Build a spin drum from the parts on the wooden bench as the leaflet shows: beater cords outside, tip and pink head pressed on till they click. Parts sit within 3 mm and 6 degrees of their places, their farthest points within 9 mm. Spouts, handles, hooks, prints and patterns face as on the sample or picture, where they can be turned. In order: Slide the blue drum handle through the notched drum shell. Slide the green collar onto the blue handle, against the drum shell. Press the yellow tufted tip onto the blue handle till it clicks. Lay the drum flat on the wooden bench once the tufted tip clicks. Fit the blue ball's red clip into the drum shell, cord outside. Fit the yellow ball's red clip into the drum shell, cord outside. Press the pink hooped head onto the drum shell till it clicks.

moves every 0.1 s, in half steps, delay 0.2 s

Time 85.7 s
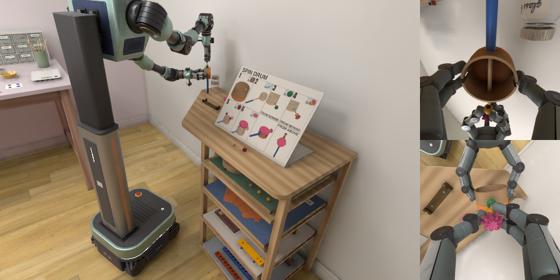C531 R499601668505600505509494599008t500487645i512512646m488513646e465565594 L497624670599490491508492599065t500542646i512460647m488459647e391585631

R498510500
R500512498500500498500
R500514498
R500514498
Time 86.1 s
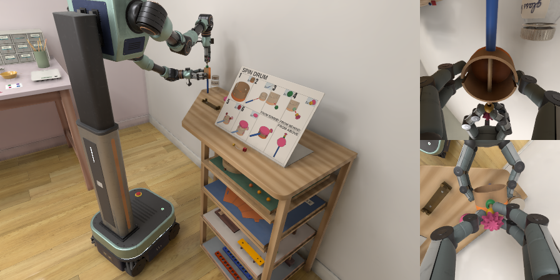C531 R499603668506600506509494599008t500487645i512512646m488513646e464565594 L497624670599490491508492599065t500542646i512460647m488459647e391585631

hold
R499506496i500496499m500494498
Rt500507497m500493498
Rt500508497i500495499
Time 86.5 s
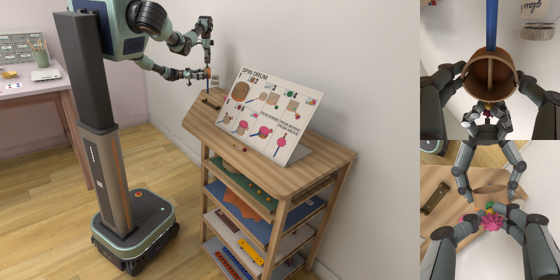C531 R499605668507600506509494599008t500487645i512511646m488513646e464566594 L497624670599490491508492599065t500542646i512460647m488459647e391584631

Rt500510496i500493498m500491497
R500500498t500517492i500488495m500486494
R499498496t500515493i500490496m500488495
Rt500505498i500497499m500496499
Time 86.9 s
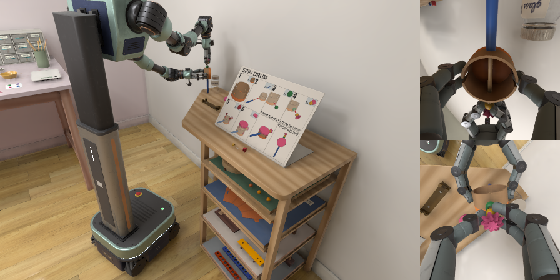C531 R499605668507600506509494599007t500487645i512511646m488512646e464566594 L497624670599490491508492599065t500542646i512460647m488459647e391584631

Rt500498500i500501500m500501500
Rt500497500i500503500m500503500
Rt500496500i500504500m500504500
Rt500496500i500505500m500505500
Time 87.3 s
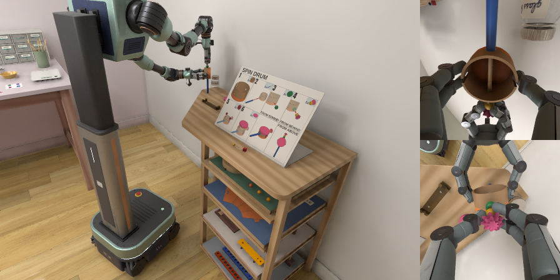C531 R499605668507600506509494599009t500486645i512512646m488513646e464566594 L497624670599490491508492599065t500542646i512460647m488459647e391585631

Rt500489500i500514500m500513500
Ri500513500m500511500
Ri500509500m500507500
hold
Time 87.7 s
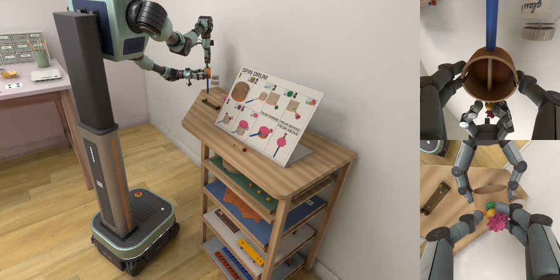C531 R499605668507600506509494599025t500478645i512520646m488522646e464566594 L497624670599490491508492599065t500542646i512460647m488459647e391585631

R498494499
R497480497
R497466497t500494501i500505501m500505500
R498456499t500491501i500508501m500508500
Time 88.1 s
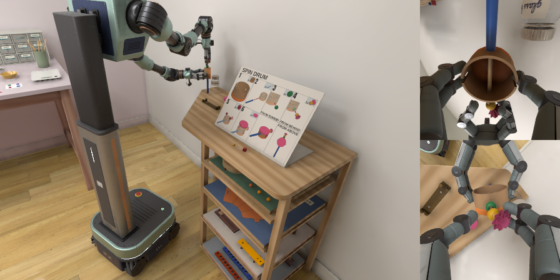C531 R499604668507600506509494599035t500474645i512526646m488526646e464565594 L497624670599490491508492599065t500542646i512460647m488459647e391585631

R497452505
R499466521
R502486533
R505496536
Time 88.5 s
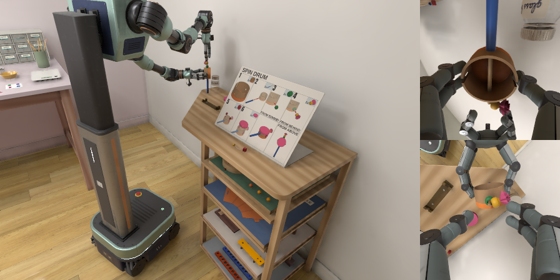C531 R499595670507600506509494599050t500466646i512533647m488533646e465560596 L497624670599490491508492599065t500542646i512460647m488459647e391585631

R503496530
R500496516
L497496495
hold
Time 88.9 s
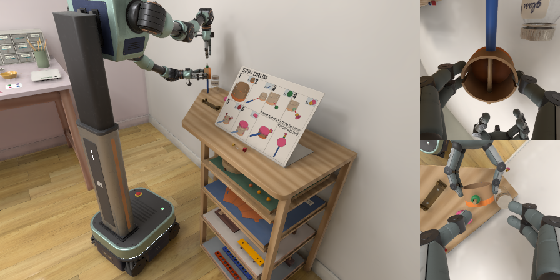C531 R500594677507600505509494599051t500465646i512534647m488534646e468547600 L497624670599490491508492599065t500542646i512460647m488459647e391585631

hold
R499498494
hold
hold
